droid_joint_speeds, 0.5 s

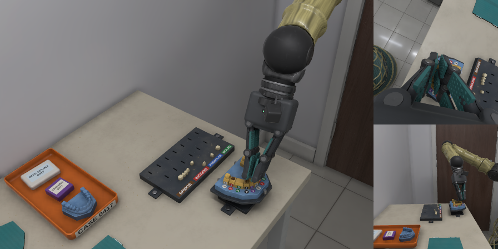R joints 145 55 40 130 -68 -41 -3, 603 -160 97, 26 44 -86, 87 -49 1, 6. Torso joints 443. Base. Camera 687 355 635, 6 -77 -63, -100 -3 -6

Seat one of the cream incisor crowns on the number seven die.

[-0.01, 0.00, -0.01, 0.00, -0.01, 0.01, 0.00, 0.97, 0.000, 0.000, 0.000, 0.000]
